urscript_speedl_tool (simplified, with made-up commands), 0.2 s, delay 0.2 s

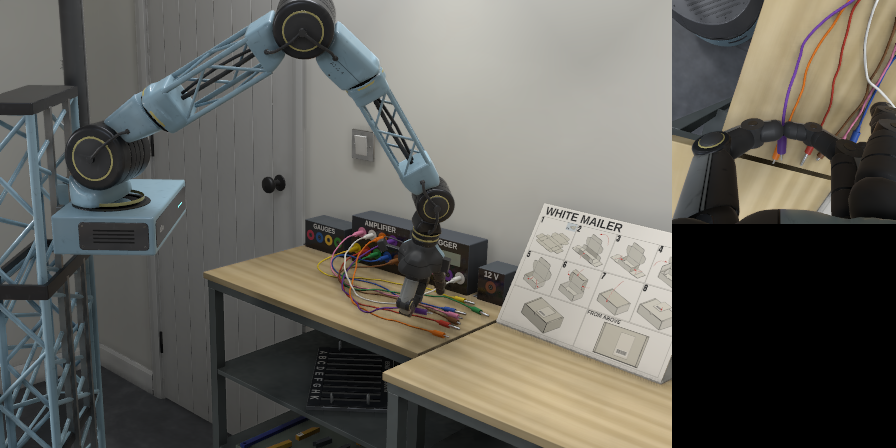R 176 703 1863, -12 97 20, 42 -14 90, 0, tips 0 -13 157, 30 115 165, 0 8 160, -30 115 165. Base. Camera 757, 0 26 97, 100 -1 0

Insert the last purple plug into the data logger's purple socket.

speedl(in_tool([0.021, 0.191, -0.037, 0.41, -0.09, -1.20]), a=5)
rq_move(255)
set_thumb([0.000, 0.006, -0.005])
set_index([0.000, -0.005, 0.003])
set_middle([0.000, -0.005, -0.004])
set_ring([0.000, -0.008, 0.005])
set_base([0.000, 0.000, 0.00])
